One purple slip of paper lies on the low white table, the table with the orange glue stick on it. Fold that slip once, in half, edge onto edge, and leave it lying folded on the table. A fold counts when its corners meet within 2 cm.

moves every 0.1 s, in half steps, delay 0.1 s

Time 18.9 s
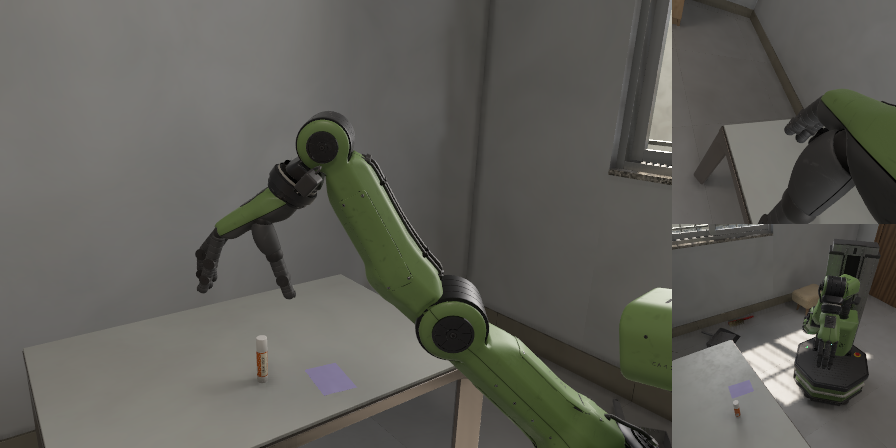C516 R474571414500600500402500519096t515488623i521606624m504606625r487607622e542580412

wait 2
Ri501500500r500489501
Ri502500500m501500500r500458494
Ri502500500m502500500r502437467
Rm502500500r503450448
Rr502478458
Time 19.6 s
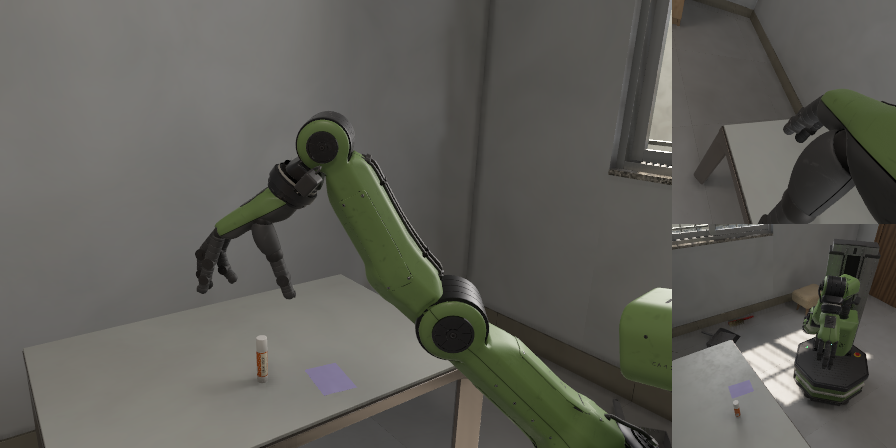C516 R474571414500600500402500519096t515488623i523605624m505606625r488562613e542580413

Rr501496479
Rr500499493
Rr500500495
R500498500r500501496
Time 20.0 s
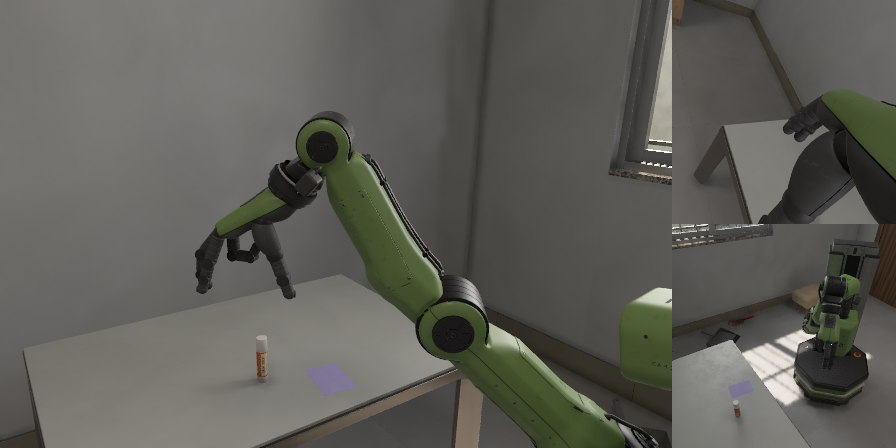C516 R474571414500600500402500519096t515488623i523606624m506606625r490539570e542580412

R500492500e500492500
R500484500e497486500
R500476500e497478500
R500468500e500470500
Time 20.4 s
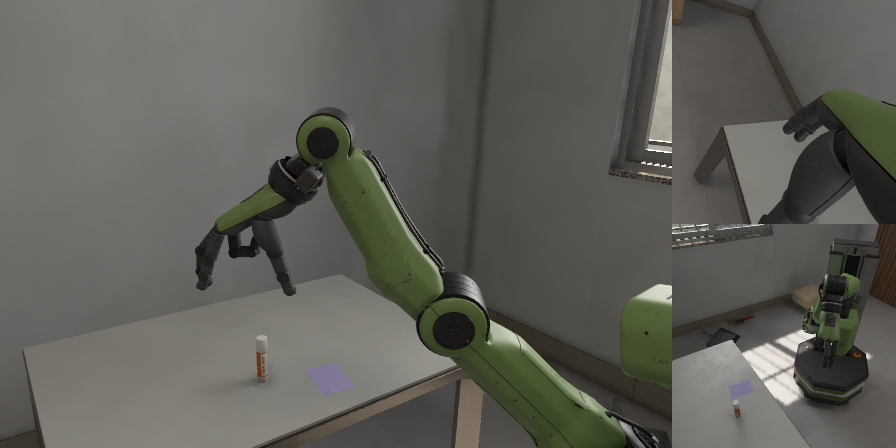C516 R474569414500600500402500519096t515488623i523606624m506606625r490540566e542578412

R500460500e500462500
R500454500e506450500
R500448500e518436495
R500442500e530426495
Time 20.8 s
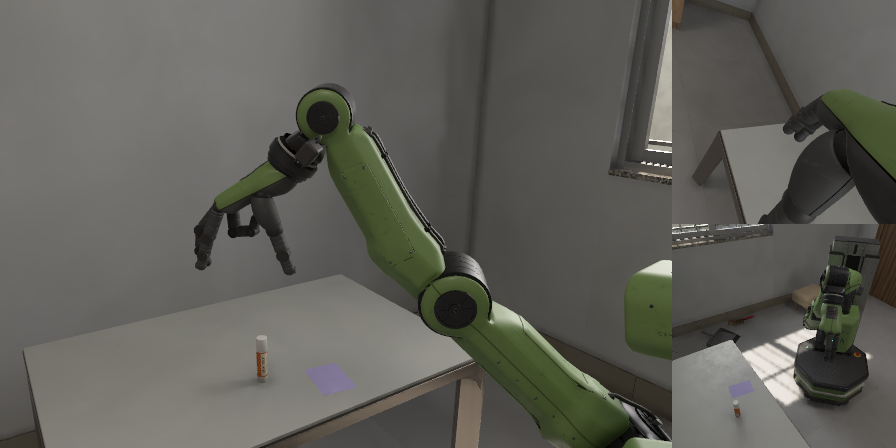C516 R474561414500600500402500519096t515488623i523606624m506606625r490540566e542570412

R499446499e520436497
R499450499e507448498
R497456500e497458500
R500452500e503454500
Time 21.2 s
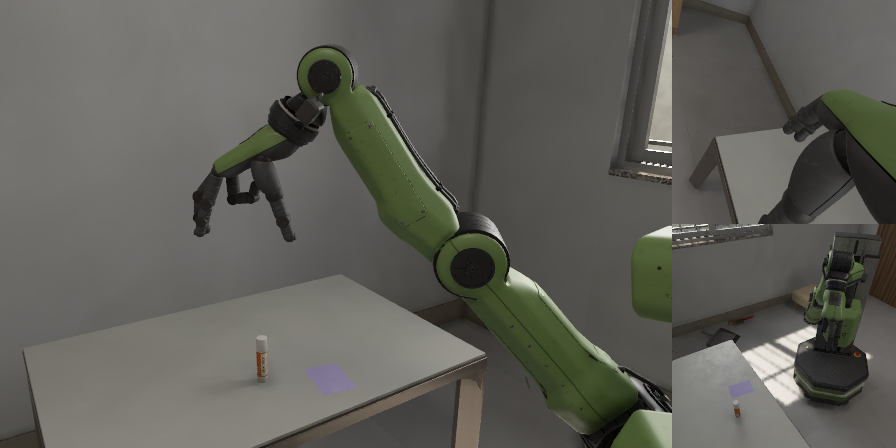C516 R474548414500600501402500519096t515488623i523606624m506606625r490540566e546554412

R499452499e503452500
R499452499e500454500
R497454500e500456500
R499452501e500454500
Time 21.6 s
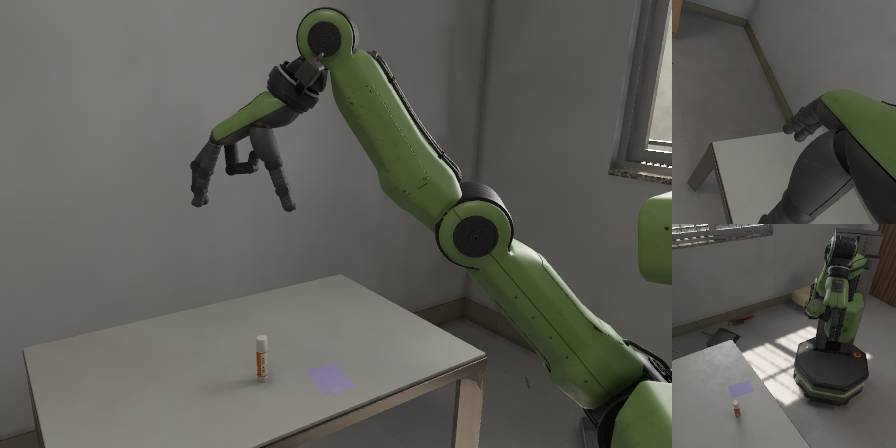C516 R474540414500600501402499519096t515488623i523606624m506606625r490540566e546546412

R500450500e503454500
R500452500e503452500
R499452499e503452500
R500452500e503454500
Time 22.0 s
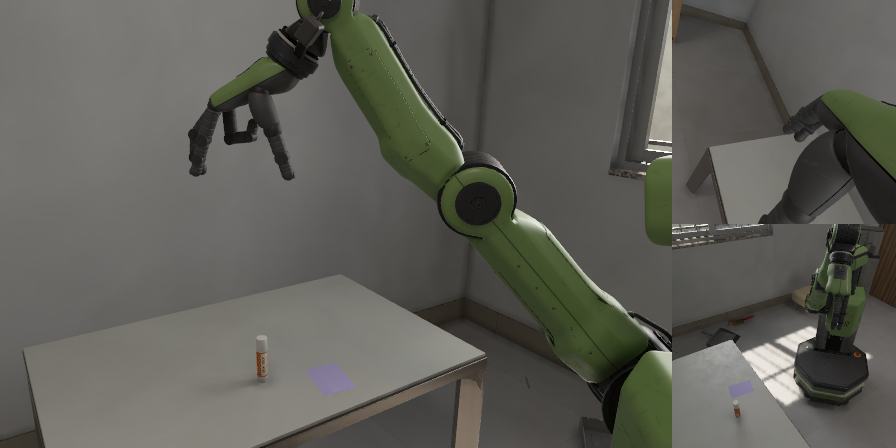C516 R474530414500600501402499519096t515488623i523606624m506606625r490540566e546536412

R500452500e500454500
R500452500e500454500
R497454500e500456500
R497454500e497458500
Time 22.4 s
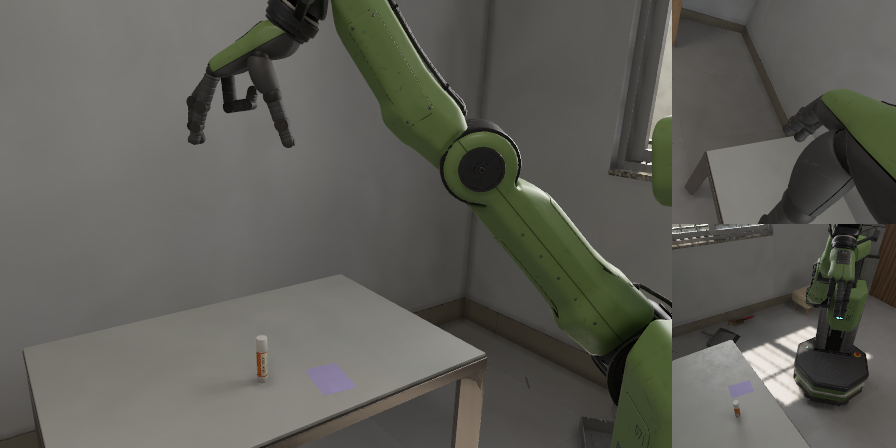C516 R474519414500600501402499519096t515488623i523606624m506606625r490540566e546526412

R499456499e496460502
R500452500e500456500
R500452500e503452500
R500452500e500454500
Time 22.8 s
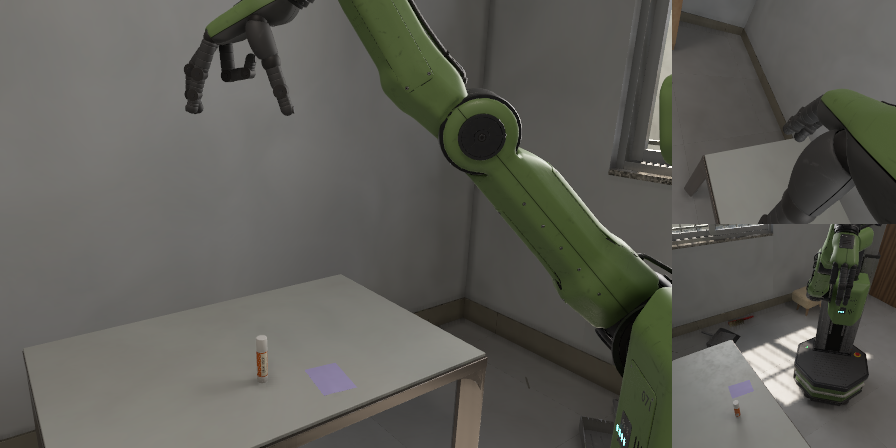C516 R474510414500600500402500519096t515488623i523606624m506606625r490540566e545516412

R500452500e500456500
R499452499e504452498
R500452500e503452500
R500454500e497458500
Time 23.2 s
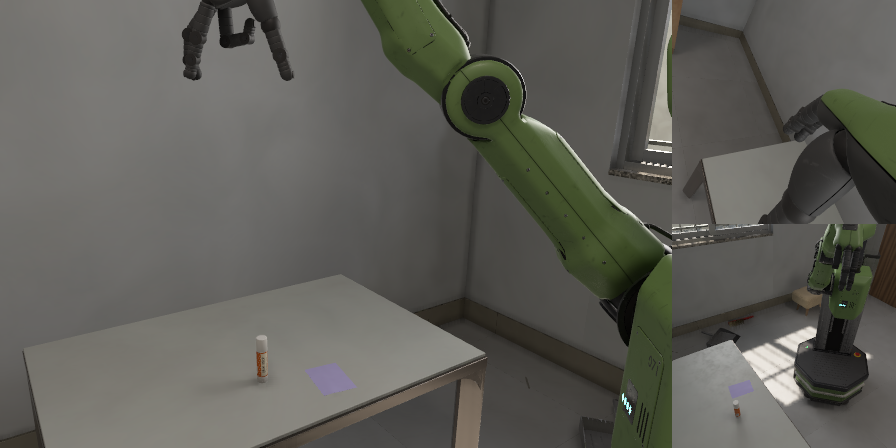C516 R474500414500600500402500519096t515488623i523606624m506606625r490540566e546506412

R499460501e486470503
R497466500e473484505
R499474499e480488503
R500482500e493486502
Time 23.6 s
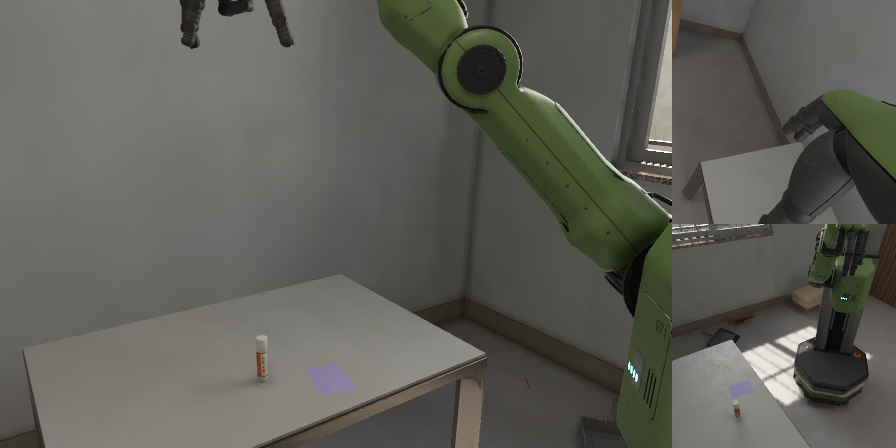C516 R474491414500600500402500519096t515488623i523606624m506606625r490540566e543499412

R503490500e500490500
Re501496499
hold
hold
hold
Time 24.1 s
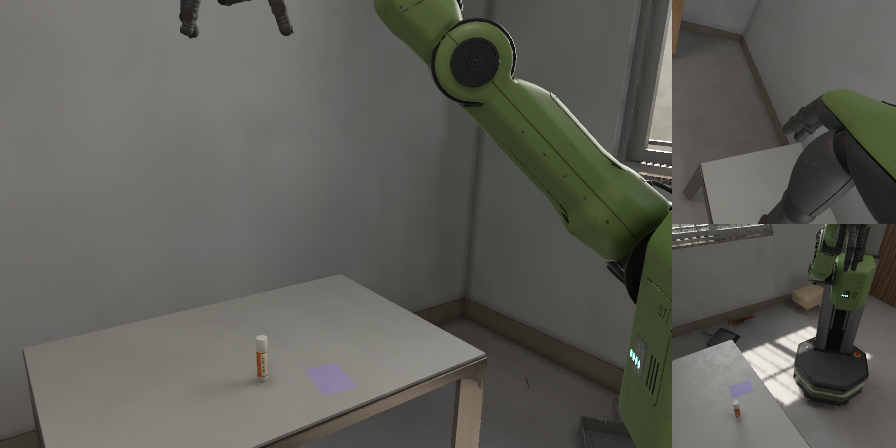C516 R474489414500600500402500519096t515488623i523606624m506606625r490540566e542498413

R492512509496506499500t500507501i500489501m500493500
R481530520490512496500t500512501i500487501m500488500
R472552539484520491500t500508501i501494500m500488500
R469564551481526488500t500506500i501497500m500495500
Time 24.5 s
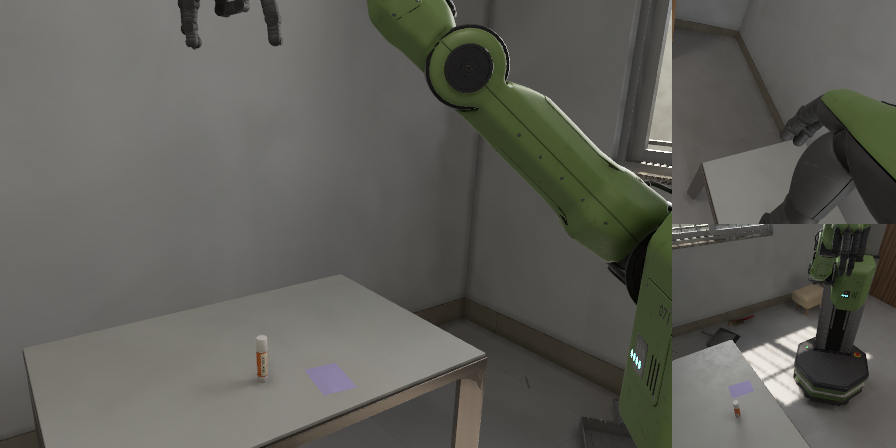C516 R471493417502600495403503524084t515497624i523594625m506597625r490540566e540499414

R472568556478530488500
R476566557480530489500t500507501i500495501m500499500r500500499
R481562559481530488500t500503500i500499500r500499500
R485560560481532488500t500506501i499498500m500496500r500500499
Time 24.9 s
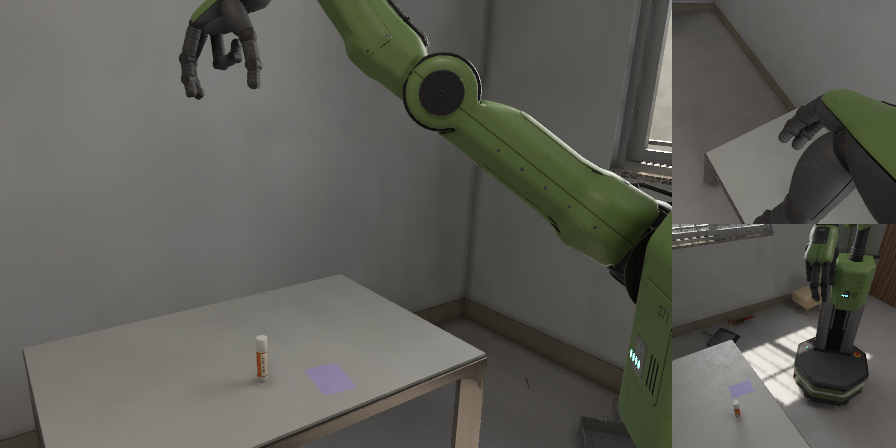C516 R466507429508597479411516543075t515502625i524591626m506594625r490540565e536507421

R491556560481532491500t500501500i500501500m500499500r500500501
R492558561484532491500t500497500i500501500
R494556562484532491500
R498552561484534491500
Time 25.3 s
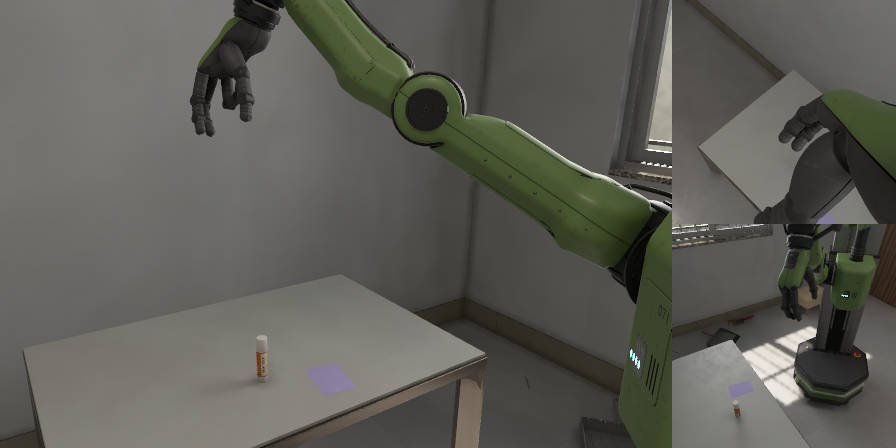C516 R463521443508592463427531561075t515502625i524592626m506592625r490540566e534514431

R501552561486534492500
R502552559486534492500
R503552561487534491500
R508550559487534491500
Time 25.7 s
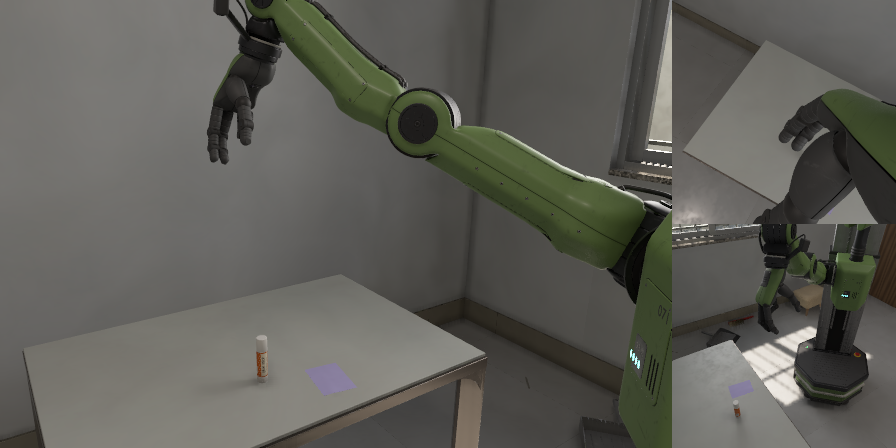C516 R463530454504588452444541572076t515501625i524592626m506592625r490540566e533518437

R509550558488536492500
R508550556488536492500
R509550555488536492500
R513548553490534490500
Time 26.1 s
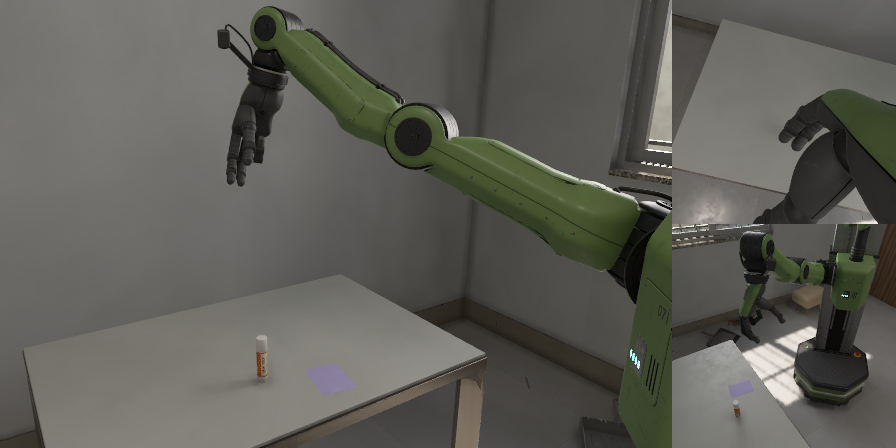C516 R465541466495583444467551579076t515501625i524592626m506592625r490540566e534523444

R514550552491536492500
R514552552491536492500
R514552549493536490500
R516552548493536490500
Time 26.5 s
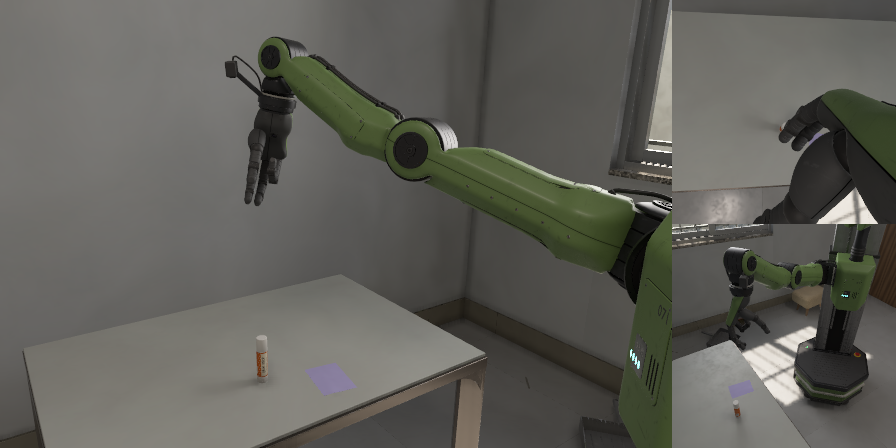C516 R467551477485579441492559581076t515501625i524592626m506592625r490540566e535529450

R516554545493536490500
R517556543495536490500
R517556540495536490500
R517558538495536490500
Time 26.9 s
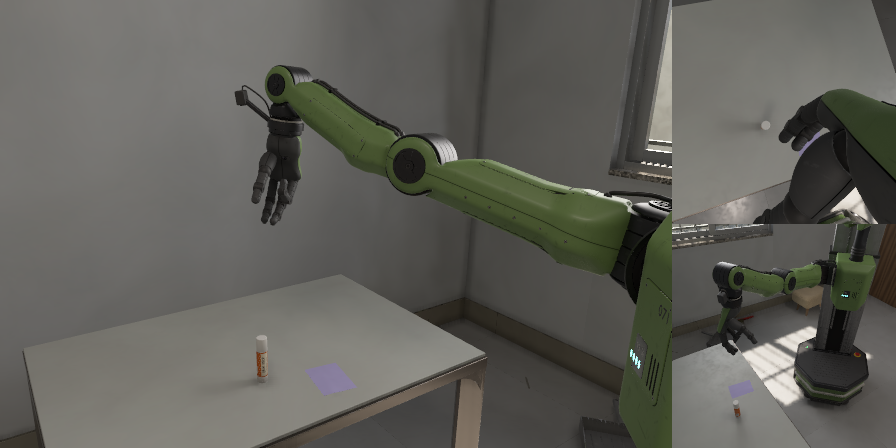C516 R471563487475578443517562577076t515501625i524592626m506592625r490540566e536535455

R518558536497536489500
R518560533497536489500
R518562531500538489500
R518564528501538487500
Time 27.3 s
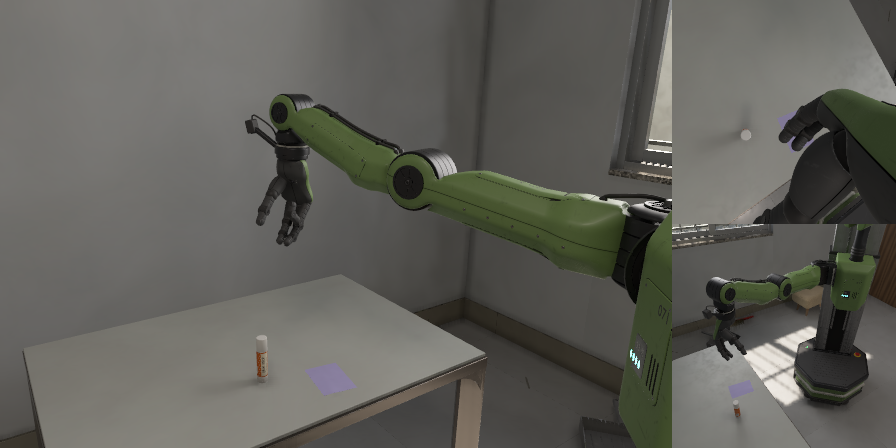C516 R474576494466578448542562567076t515501625i524592626m506592625r490540566e537542459

R519568523501536487500
R521568522501536487500
R519570518501534487500
R519574515504534487500
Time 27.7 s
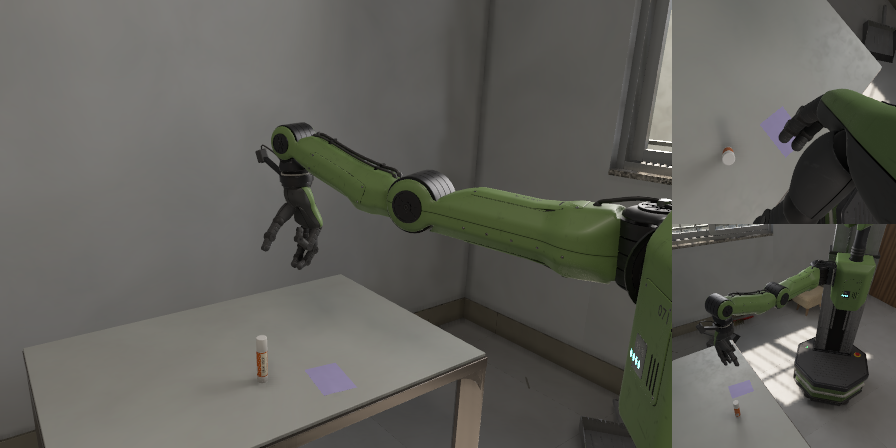C516 R478590500461582459564556553076t515501625i524592626m506592625r490540566e538552461

R520578511505536486500
R523580508505536486500
R523580502507534484500
R524584498508532486500
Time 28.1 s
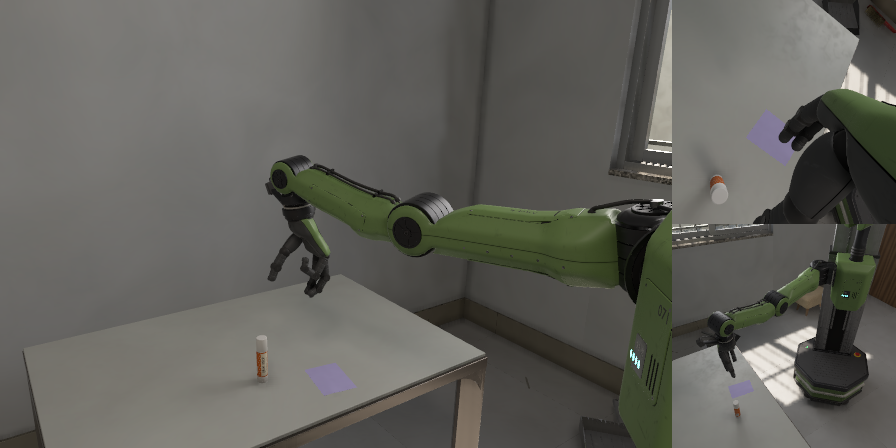C516 R482607503460588472581548535076t515501625i524592626m506592625r490540566e538562462

R525588494509532484500
R528588488509532484500
R529590483509530484500
R529588483509526487500
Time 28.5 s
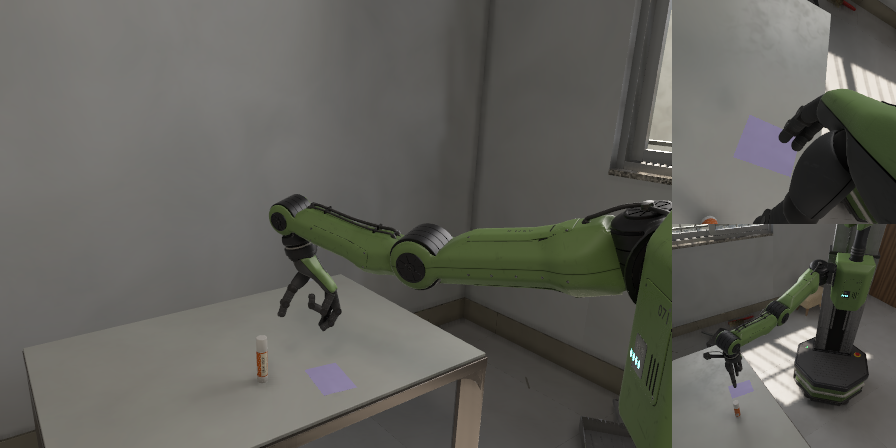C516 R488626502466593487592536517076t515501625i524592626m506592625r490540566e540575460

R517574488511520494500
R504556496511514500500
R499530499
R500510500503502500500
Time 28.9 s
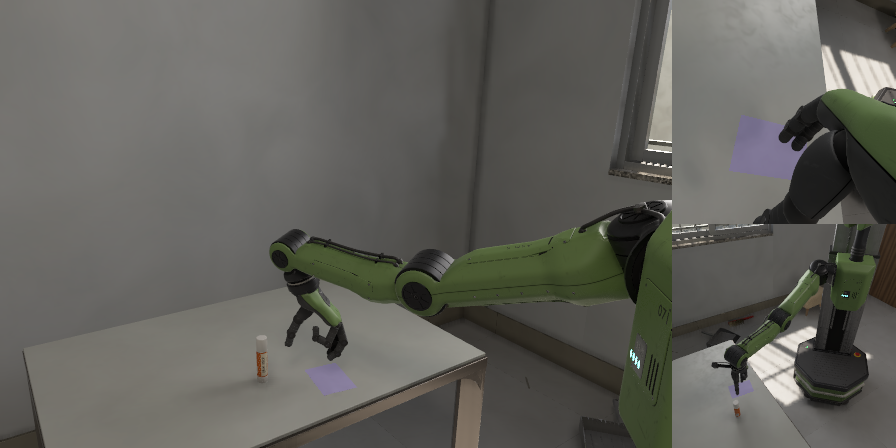C516 R491641500469595499595531507076t515501625i524592626m506592625r490540566e542586457

hold
R500498500500500500500
R500502500
R500510500
R500520500
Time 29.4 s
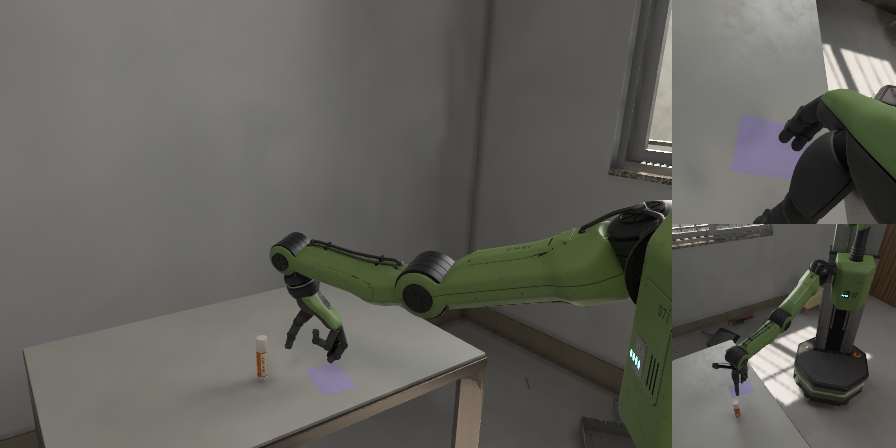C516 R491641500468595499595532507076t515501625i524592626m506592625r490540566e542586457

R500526500
R503528500500498500500
R503526500
R503526500
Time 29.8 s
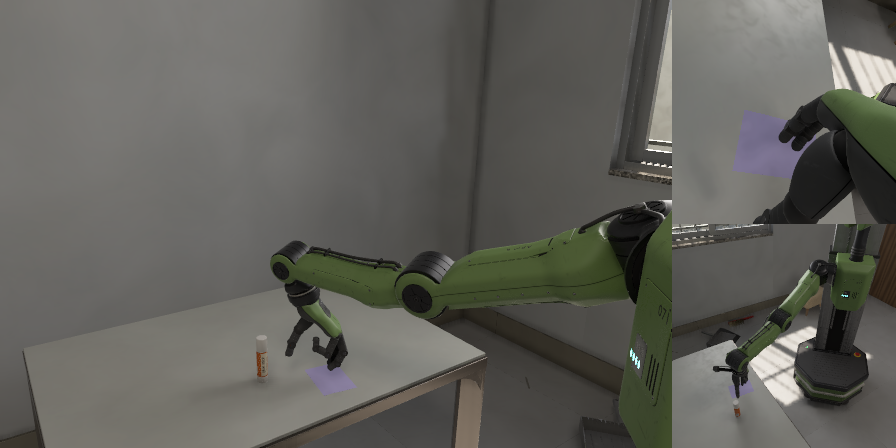C516 R491646500468595499595532507076t515501625i524592626m506592625r490540566e542587457

R501520499
R500514500
R500510500501500501500
R500508500
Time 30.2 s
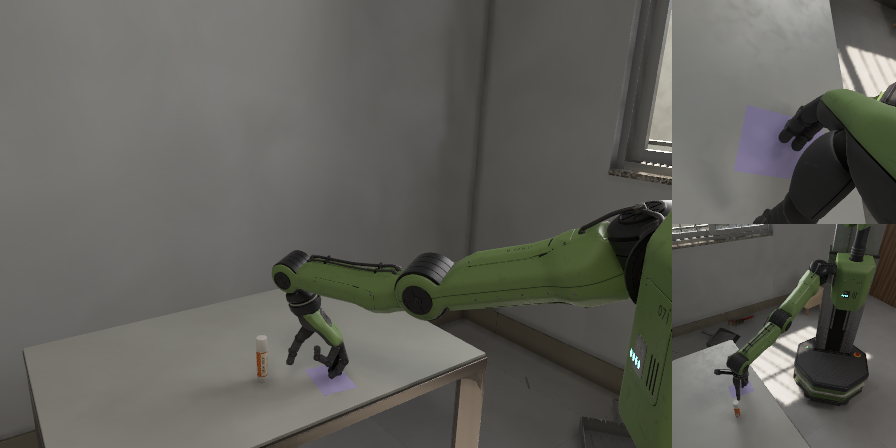C516 R492651500468595499594532508076t515501625i524592626m506592625r490540566e542587456

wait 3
R499502499
R499504499
hold
R500504500
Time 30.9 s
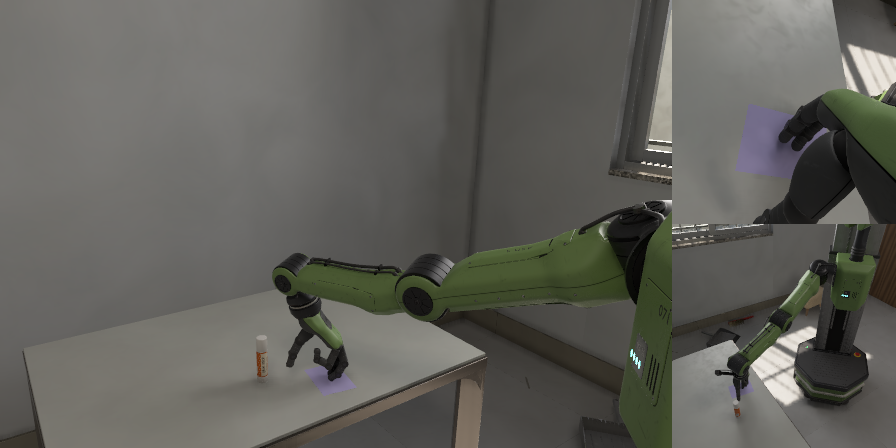C516 R492652500468595499594532508076t515501625i524592626m506592625r490540566e542587456

hold
hold
R500504497500490500500i500501499
R500502494500480500500m501501500
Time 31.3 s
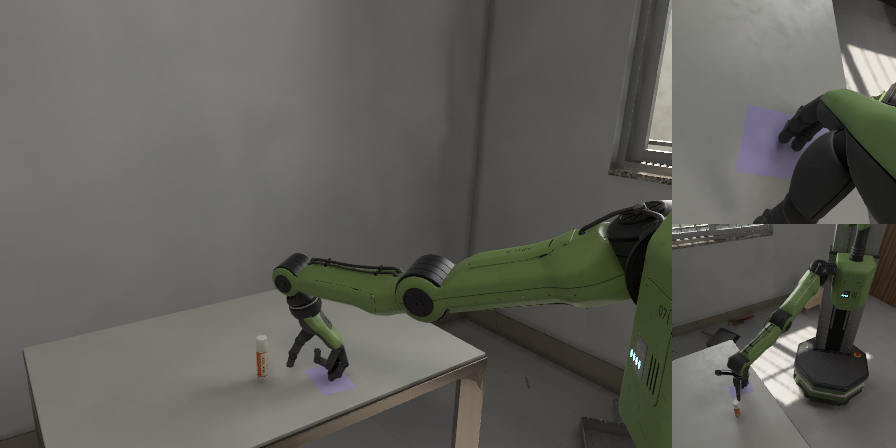C516 R492652500468595499594532509076t515501625i524592626m506592625r490540566e542588456

R500502492499472501500
R500502492499466501500
R501502490499462501500
R504502490500462500500i500499501
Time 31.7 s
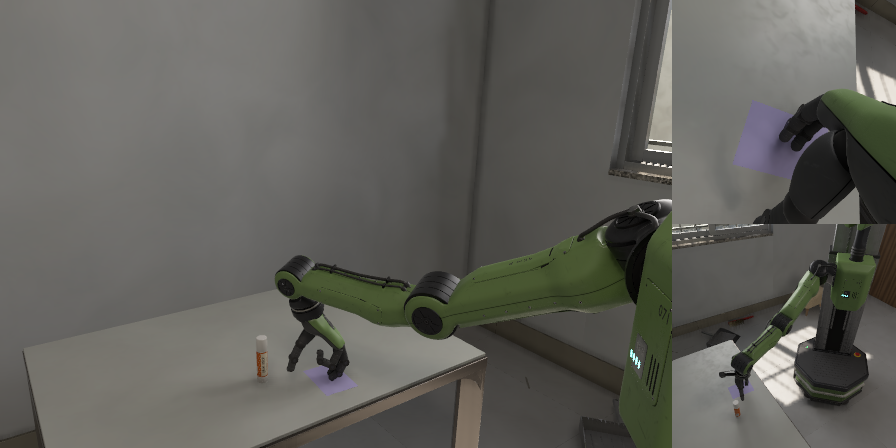C516 R492652498469595492590532529076t515501625i524593625m507591625r490540566e546595455

R504502490500462500500m500502501
R504502490500462500500
R504502490500462500500m499502500
R504504490500462500500m499503500
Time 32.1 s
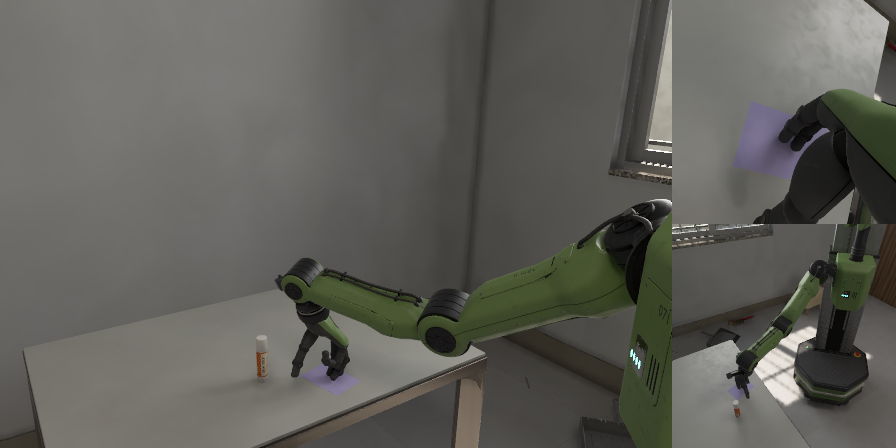C516 R494652495472595483579532552076t515501625i524592626m507591626r490540566e551602455

R505504491500462500500
R505504491501462499500
R505504491501462499500
R507504493501462499500
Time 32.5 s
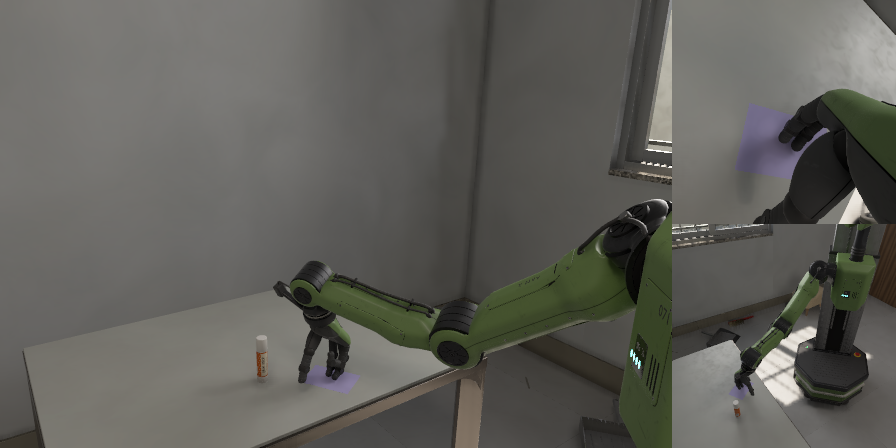C516 R496652493478595477561532572076t515501625i524592626m506592625r490540566e557608454

R507504493501462499500i500501500m500503500
R507504493504462498500
R507504493504462498500
R507506493504462498500
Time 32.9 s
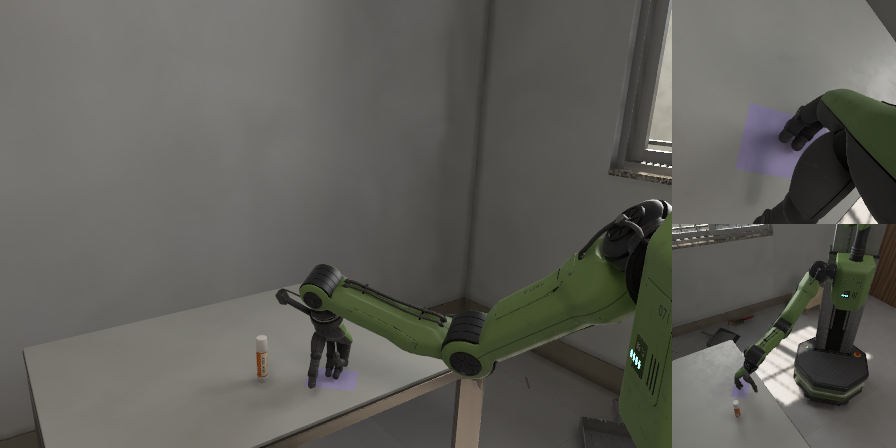C516 R498652492486596475540529587077t515501625i524592626m506593625r490540566e562612454

R507506496506462497500
R508506494507462498500
R508506494508464500500
R508506494508464500500
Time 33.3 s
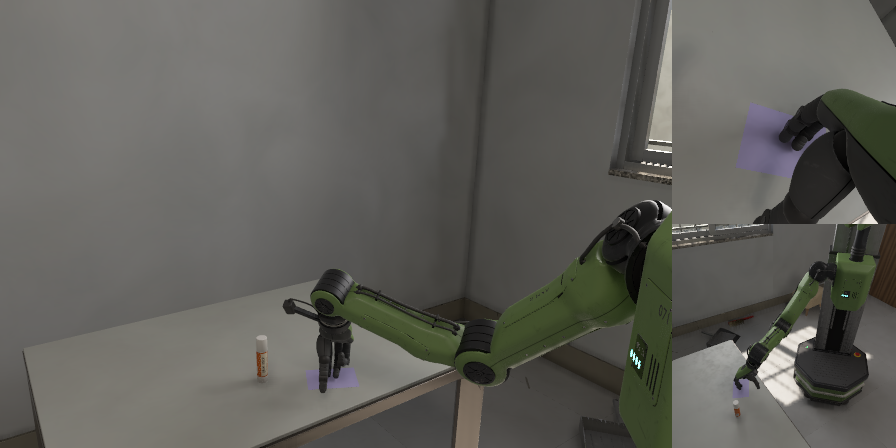C516 R500653491495597477515524596077t515501625i524593626m506593625r490540566e568616454

R507506496508470500500i500499500
R506506497507476498500
R503504497503486500500
R499504499
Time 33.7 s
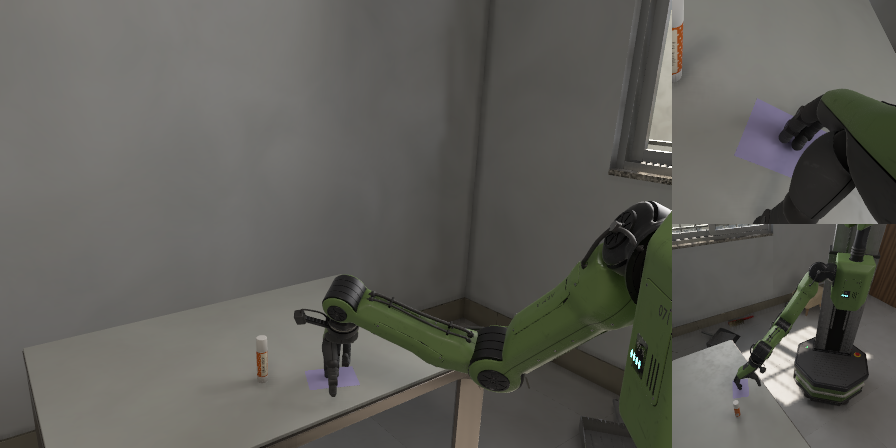C516 R503653490500598482495518598077t515501625i524592626m506593625r490540566e574619455

Rm500501501
hold
R499504499500500500500
R501504499503492500500m501501500
R506506497507482501500
R506506497509478503500
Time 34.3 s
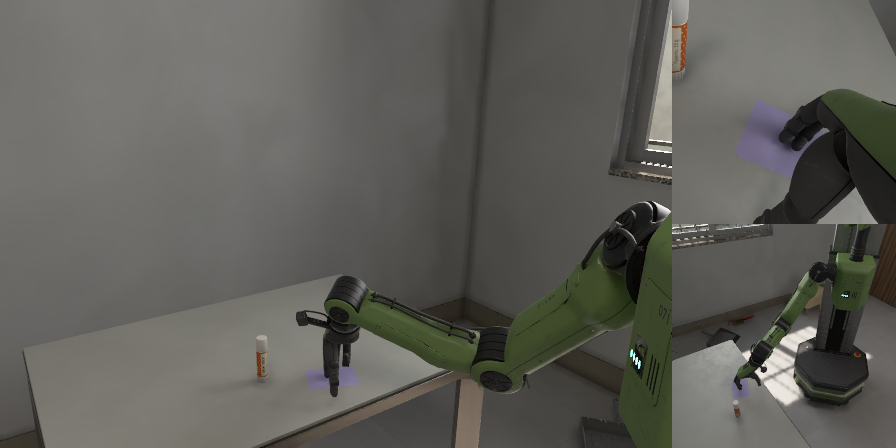C516 R503653491500599484492516598076t515501625i524592626m506592626r490540566e575620455

R506506497509480503500
R501502499504486501500
R500496500
R497490500500500500500
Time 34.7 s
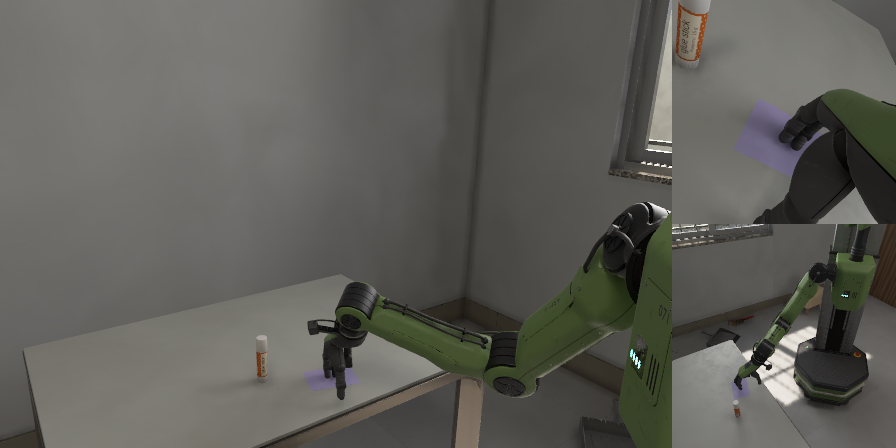C516 R504654490501599490478510597077t515501625i524592626m507593625r490540566e580622455

R499486499m499500500
Rm499499500
R500496500
Rm500499500
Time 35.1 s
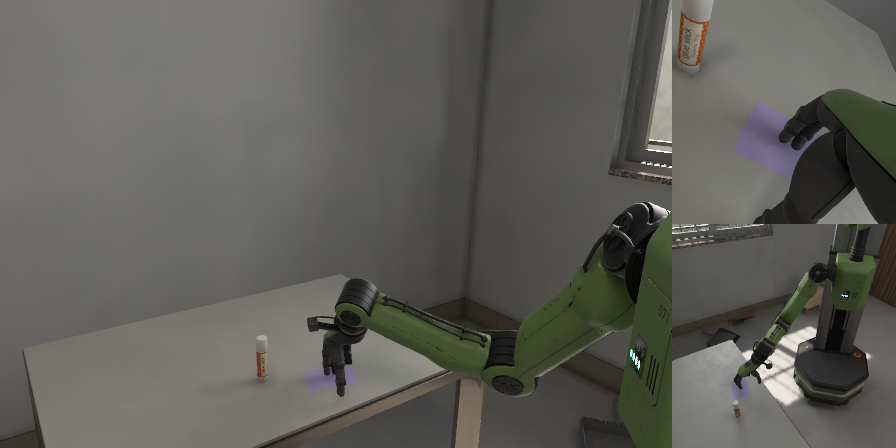C516 R504652490501599490478510597077t515501625i524592626m506593625r490540566e580621455

hold
Rt500502500i500497500m500496500
R499498507501498501500t500510500i500489500m500488500
R498496511504496501500m500488500
R498496514504496501500t500509500i500489500m500488500
R498496514504496501500t500509500i500496500m500495500
